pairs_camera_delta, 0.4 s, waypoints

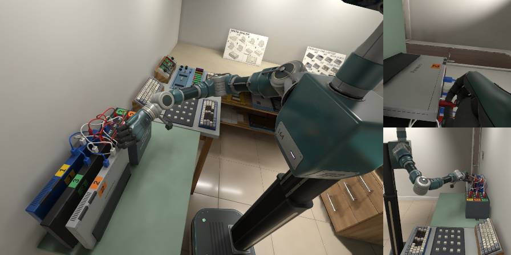R -258 52 608, -89 45 6, 20 52 -83, 0, tips 13 36 106, 19 55 108, 7 45 63, -10 43 56, -22 42 51. Base. Camera 716, 16 -72 -68

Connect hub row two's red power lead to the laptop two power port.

position x=+0 y=-3 z=-2 rotation rx=-0.1 ry=-0.2 rz=+0.3 thumb thumb_x=+6 thumb_y=+16 thumb_z=-8 index index_x=+3 index_y=-15 index_z=-10 middle middle_x=+0 middle_y=+0 middle_z=+0 ring ring_x=+0 ring_y=+0 ring_z=+0 little little_x=+1 little_y=-1 little_z=+1 | base forward=+0 left=+0 turn_left=+0.0
